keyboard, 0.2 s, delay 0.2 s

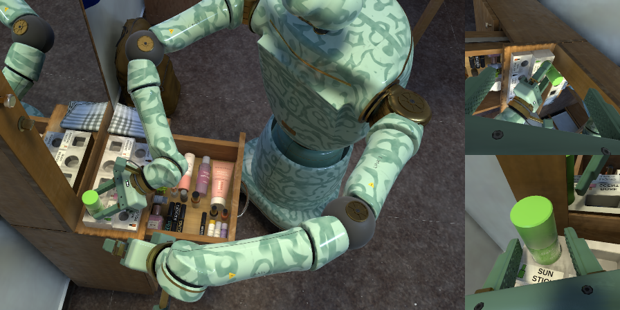R -262 930 404, -84 46 -27, -31 -1 95, 53. L -126 775 237, -50 78 36, -83 -56 5, 110. Base. Camera 1133, 7 85 52, 100 -8 0

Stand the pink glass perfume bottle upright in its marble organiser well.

R> d13 r7 w4 x1
